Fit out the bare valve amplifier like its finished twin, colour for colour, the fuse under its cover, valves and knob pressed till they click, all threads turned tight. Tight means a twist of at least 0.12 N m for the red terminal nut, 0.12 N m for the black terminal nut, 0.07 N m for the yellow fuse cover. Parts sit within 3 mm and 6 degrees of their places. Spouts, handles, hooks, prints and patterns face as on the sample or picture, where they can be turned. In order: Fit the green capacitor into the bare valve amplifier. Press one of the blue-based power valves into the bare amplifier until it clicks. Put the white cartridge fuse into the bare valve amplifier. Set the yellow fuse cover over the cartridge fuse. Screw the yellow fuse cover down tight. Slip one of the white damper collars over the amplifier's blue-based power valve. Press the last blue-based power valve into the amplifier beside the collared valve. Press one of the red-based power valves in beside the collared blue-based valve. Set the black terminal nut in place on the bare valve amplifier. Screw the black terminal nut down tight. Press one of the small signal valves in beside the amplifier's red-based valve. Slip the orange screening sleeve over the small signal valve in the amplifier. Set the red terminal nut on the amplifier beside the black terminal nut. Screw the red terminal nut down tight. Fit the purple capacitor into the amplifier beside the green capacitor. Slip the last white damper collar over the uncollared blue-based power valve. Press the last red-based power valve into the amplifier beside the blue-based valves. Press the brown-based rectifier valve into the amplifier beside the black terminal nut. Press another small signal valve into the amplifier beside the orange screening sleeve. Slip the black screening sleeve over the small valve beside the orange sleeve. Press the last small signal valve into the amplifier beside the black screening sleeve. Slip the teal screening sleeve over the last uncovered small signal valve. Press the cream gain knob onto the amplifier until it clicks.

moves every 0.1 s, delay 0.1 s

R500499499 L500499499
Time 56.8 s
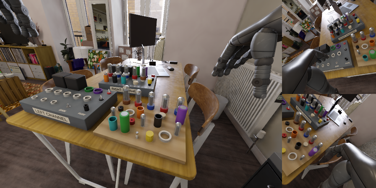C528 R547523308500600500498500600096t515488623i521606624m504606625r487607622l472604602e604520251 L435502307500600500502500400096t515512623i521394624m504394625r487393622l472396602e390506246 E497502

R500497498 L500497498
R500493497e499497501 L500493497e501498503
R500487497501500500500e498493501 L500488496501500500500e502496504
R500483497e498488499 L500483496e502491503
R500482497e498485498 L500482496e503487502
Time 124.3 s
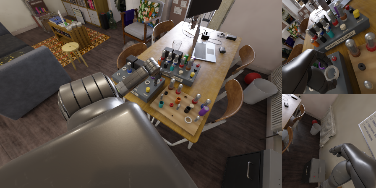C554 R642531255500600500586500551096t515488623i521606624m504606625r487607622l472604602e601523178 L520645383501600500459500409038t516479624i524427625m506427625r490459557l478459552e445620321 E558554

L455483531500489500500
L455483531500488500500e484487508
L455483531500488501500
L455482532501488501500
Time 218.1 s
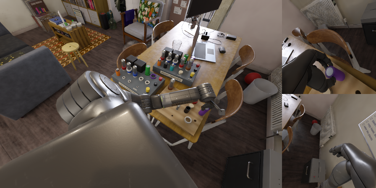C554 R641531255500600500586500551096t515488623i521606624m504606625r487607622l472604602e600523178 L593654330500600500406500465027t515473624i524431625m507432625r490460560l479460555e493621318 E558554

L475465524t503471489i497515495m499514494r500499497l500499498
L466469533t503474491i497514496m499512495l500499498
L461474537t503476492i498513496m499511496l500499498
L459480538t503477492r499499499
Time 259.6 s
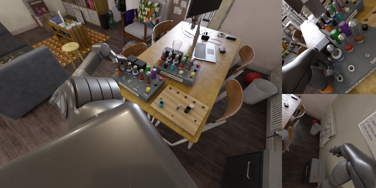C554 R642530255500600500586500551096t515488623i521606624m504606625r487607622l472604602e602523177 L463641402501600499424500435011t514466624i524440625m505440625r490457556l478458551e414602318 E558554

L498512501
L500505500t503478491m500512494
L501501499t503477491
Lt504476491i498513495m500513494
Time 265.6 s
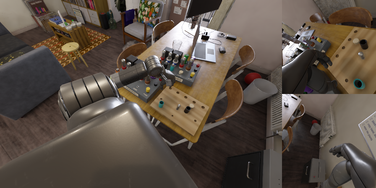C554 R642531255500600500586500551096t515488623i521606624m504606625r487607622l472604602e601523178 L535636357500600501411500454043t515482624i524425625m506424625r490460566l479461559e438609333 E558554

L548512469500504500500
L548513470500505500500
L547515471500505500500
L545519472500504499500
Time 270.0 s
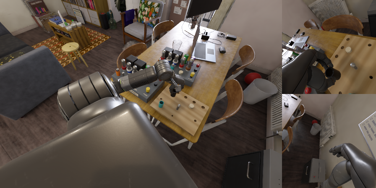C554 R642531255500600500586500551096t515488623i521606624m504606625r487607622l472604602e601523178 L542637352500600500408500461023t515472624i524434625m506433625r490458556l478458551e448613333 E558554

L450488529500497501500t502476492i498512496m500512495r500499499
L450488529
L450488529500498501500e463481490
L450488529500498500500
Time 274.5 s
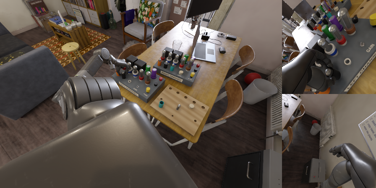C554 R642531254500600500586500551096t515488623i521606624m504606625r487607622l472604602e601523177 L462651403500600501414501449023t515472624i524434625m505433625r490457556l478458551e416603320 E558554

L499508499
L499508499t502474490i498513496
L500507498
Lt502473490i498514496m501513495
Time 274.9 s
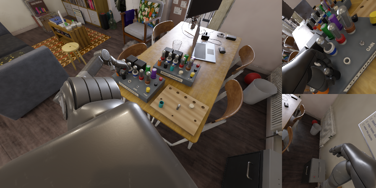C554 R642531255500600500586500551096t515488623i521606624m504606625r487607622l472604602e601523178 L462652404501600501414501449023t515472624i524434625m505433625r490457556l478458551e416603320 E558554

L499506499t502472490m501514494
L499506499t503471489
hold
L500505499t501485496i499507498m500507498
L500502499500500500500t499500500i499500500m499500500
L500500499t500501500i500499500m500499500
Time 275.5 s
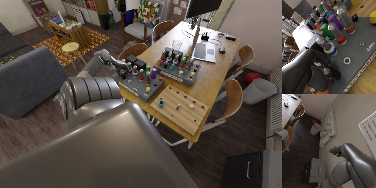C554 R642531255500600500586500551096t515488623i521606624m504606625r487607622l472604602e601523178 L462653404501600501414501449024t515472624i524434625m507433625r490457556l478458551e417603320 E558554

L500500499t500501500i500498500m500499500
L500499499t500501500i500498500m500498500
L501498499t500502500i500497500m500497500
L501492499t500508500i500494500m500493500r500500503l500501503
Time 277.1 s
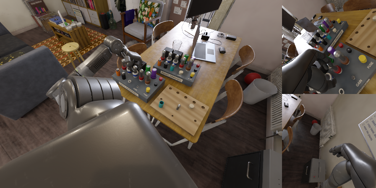C554 R642531255500600500586500551096t515488623i521606624m504606625r487607622l472604602e601523178 L489625385500600501414501449032t515476624i524430625m506430625r490460566l479461559e413598322 E558554

L548511468
L547511469499500500500
L547511469
L548511468
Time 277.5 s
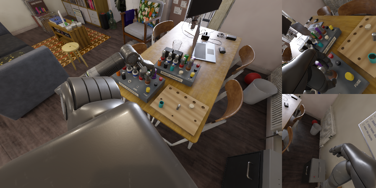C554 R642531255500600500586500551096t515488623i521606624m504606625r487607622l472604602e601523178 L507631372500600501414500449031t515476624i524430625m506430625r490460566l479461559e418600325 E558554

L548511468
L548511468
L547511469
L548512468
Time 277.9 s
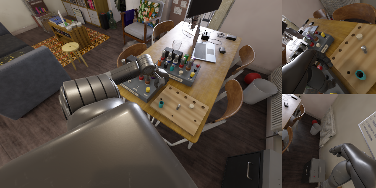C554 R642531255500600500586500551096t515488623i521606624m504606625r487607622l472604602e601523178 L526635359500600501414500448031t515476624i524430625m506430625r490460566l479461559e429606331 E558554

L546513469
L546516469
L544519470
L537523474
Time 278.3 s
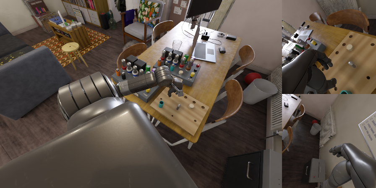C554 R642531255500600500586500551096t515488623i521606624m504606625r487607622l472604602e601523178 L545642347500600500414500449031t515476624i524430625m506430625r490460566l479461559e447615329 E558554

L528527480
L518526487
L509520493
L502512497
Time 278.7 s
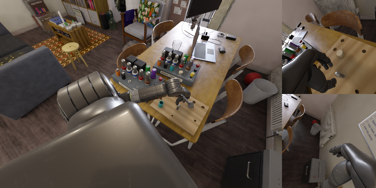C554 R642531255500600500586500551096t515488623i521606624m504606625r487607622l472604602e601523178 L556652339500600500414500449031t515476624i524430625m506430625r490460566l479461559e458622323 E558554

L499505499
hold
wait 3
L498499501
hold
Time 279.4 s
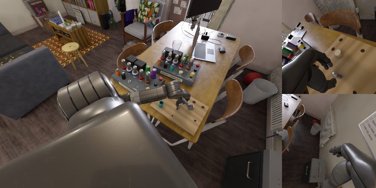C554 R642531255500600500586500551096t515488623i521606624m504606625r487607622l472604602e601523178 L556654339500600500414500449031t515476624i524430625m506430625r490460566l479461559e458623322 E558554

hold
L499499500
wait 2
L499506499
L499514499
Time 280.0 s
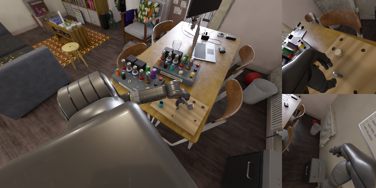C554 R642531255500600500586500551096t515488623i521606624m504606625r487607622l472604602e601523178 L556654339500600500414500449031t515476624i524430625m506430625r490460566l479461559e458623322 E558554

L499519499
L499518500t500498500i500501500m500502500
L499514500t500493500i500507500m500507500
L499508499t500489500i500510500m500511500
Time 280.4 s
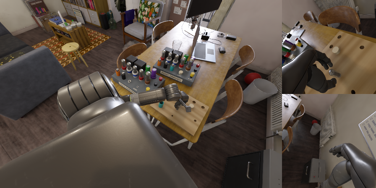C554 R642531255500600500586500551096t515488623i521606624m504606625r487607622l472604602e601523178 L555661339500600500414500449031t515476624i524430625m506430625r490460566l479461559e457623320 E558554

L499502499t500490500i500510500m500510500
Lt500493498i500503499m500503499r500500499
L499500500t502481493i498507497m500507496r500500497l500500498
Lt503469485i497513494m499513492
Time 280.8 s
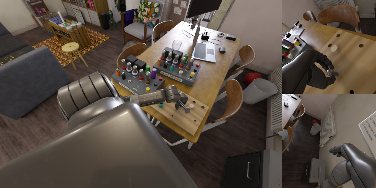C554 R642531255500600500586500551096t515488623i521606624m504606625r487607622l472604602e601523178 L555663339500600500414500449014t515468625i524439625m506439625r490460566l479461559e456624320 E558554

Lt503469485i498515494m499515492r500500497l501500497
L499497500t503470486i498517494m499517493r500500497
L499489500m500517492r500500497l501499498
L497478501r500500497l500500498
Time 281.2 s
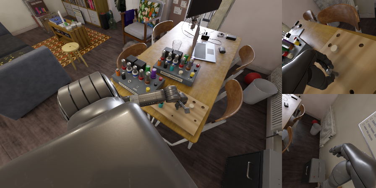C554 R642531255500600500586500551096t515488623i521606624m504606625r487607622l472604602e601523178 L555663339500600500414500449011t516464623i524438625m506438625r490460562l479461556e456624319 E558554

L490466505r500500497l500500498
L480459512
L468460519t503471487i497515494m498516492r500499498l500499498
L460468524
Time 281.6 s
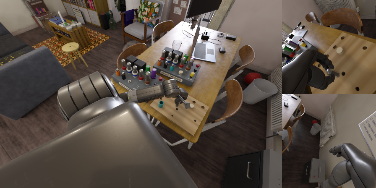C554 R642531255500600500586500551096t515488623i521606624m504606625r487607622l472604602e601523178 L552651342500600501414501449011t516465623i524439625m508438625r490460559l479460554e454621324 E558554

L455476527t503472487i497514494r500499498l500499498
L453481529
L453485529e456472506
L453486529i497514495r499498499l500499499e458473501
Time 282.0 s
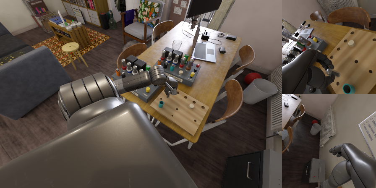C554 R642531255500600500586500551096t515488623i521606624m504606625r487607622l472604602e601523178 L535641353500600500414501449011t516465623i524439625m507438625r491459557l478459551e438611330 E558554

L452487529e460474496
L452487529e464476492
L452487529500500501500e469480489
L453487529
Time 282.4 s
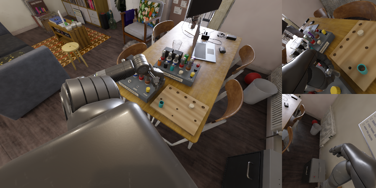C554 R642530255500600500586500551096t515488623i521606624m504606625r487607622l472604602e601523178 L516636365500600500414501449012t516465623i524439625m507438625r490458556l478458551e421600329 E558554

L452487530
L453488530500500500500
L452490530
L452494529
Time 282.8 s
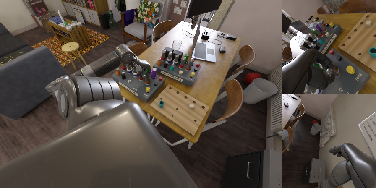C554 R642530255500600500586500551096t515488623i521606624m504606625r487607622l472604602e601523178 L497631378500600500414500449012t516465623i524439625m507438625r490457556l478458551e412595324 E558554

L454504528
L458514526t503473488
L467525520
L479531513
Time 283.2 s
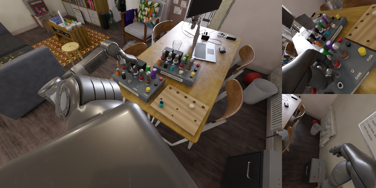C554 R642530255500600500586500551096t515488623i521606624m504606625r487607622l472604602e601523178 L478632390501600500414500449012t516465623i524439625m507438625r490457556l478458551e409594320 E558554

L491529505
L497522501
L500512500
L501505500
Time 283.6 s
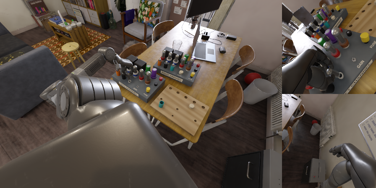C554 R642530254500600500586500551096t515488623i521606624m504606625r487607622l472604602e601523177 L473644393500600500414500449012t516465623i524439625m507438625r490457556l478458551e410597318 E558554

L501501499
hold
hold
hold
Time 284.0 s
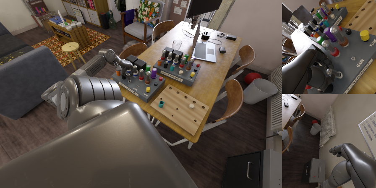C554 R642530255500600500586500551096t515488623i521606624m504606625r487607622l472604602e601523178 L473645394500600500414500449012t516465623i524439625m507438625r490457556l478458551e410597318 E558554

hold
hold
L502499498
hold
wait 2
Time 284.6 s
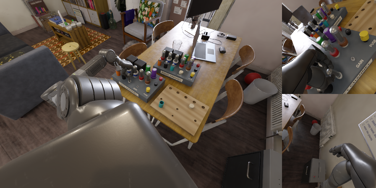C554 R642530255500600500586500551096t515488623i521606624m504606625r487607622l472604602e601523178 L473645393500600500414500449012t516465623i524439625m507438625r490457556l478458551e410597318 E558554

L501501500502500500500
L501503501503500500500
L501505500
L500506500
hold
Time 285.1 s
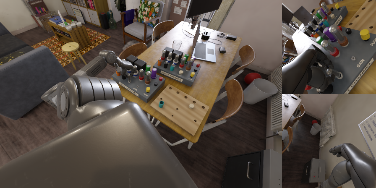C554 R642530255500600500586500551096t515488623i521606624m504606625r487607622l472604602e601523178 L473647394500600502414501449012t516465623i524439625m507438625r490457556l478458551e410598317 E558554

L501502499
L500505498
L500508498
L499511498
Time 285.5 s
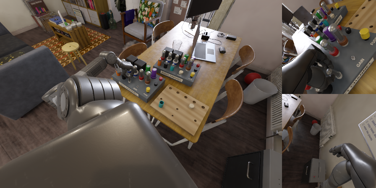C554 R642530255500600500586500551096t515488623i521606624m504606625r487607622l472604602e601523178 L473648394500600503414502449011t516465623i524439625m507438625r490457556l478458551e410599317 E558554

L499514498
L498516498
L498516498t503471487m498514494
L498517498499500501500t503469485i497515494m498515493
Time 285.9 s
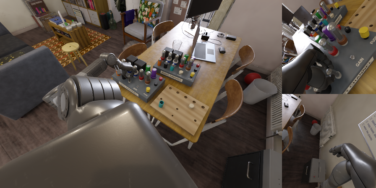C554 R642530255500600500586500551096t515488623i521606624m504606625r487607622l472604602e601523178 L473650395501600504414503449011t516465623i524439625m507439624r490457556l478458551e411600317 E558554

hold
hold
hold
hold
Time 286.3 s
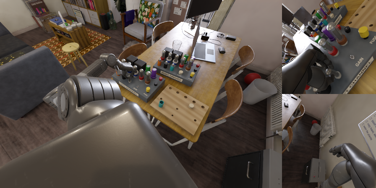C554 R642530255500600500586500551096t515488623i521606624m504606625r487607622l472604602e601523179 L473650395501600505414503449011t515465623i524440624m506439624r490457556l478458551e411600318 E558554

L499508499499500501500t502484494i498508498m500508497
L500502499500500500500t500499500i500500501m500501500
L500500499t500501500i500499500m500499500
L500500499t500501500i500499500m500499500
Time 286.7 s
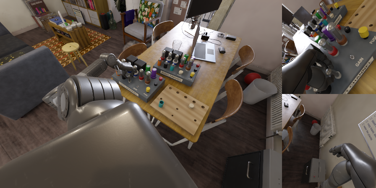C554 R642530255500600500586500551096t515488623i521606624m504606625r487607622l472604602e601523179 L473649394501600505414503449013t515466623i524439625m506438624r490457556l478458551e411600317 E558554

Lt500501499i500498499m500498499
L501497499t500502500i500498500m500498500
L501489499t500507501i500494500m500494501r500500503l500501503
L502478499i500494500m500494501r500501504l500502504
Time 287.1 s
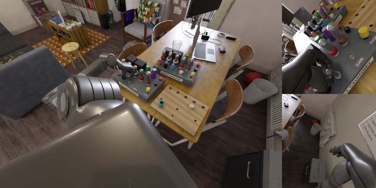C554 R642530255500600500586500551096t515488623i521606624m504606625r487607622l472604602e601523178 L473649393501600505414503449017t515468623i524436625m506436624r490457556l478458551e410600315 E558554

L506467495t500510501i500490500m500491500r500501503l501503504
L512461489t500509500m500493500r500502505l500501503
L525467480t500507500r500501505l500500503
L535481471499500501500r500501505l500500503
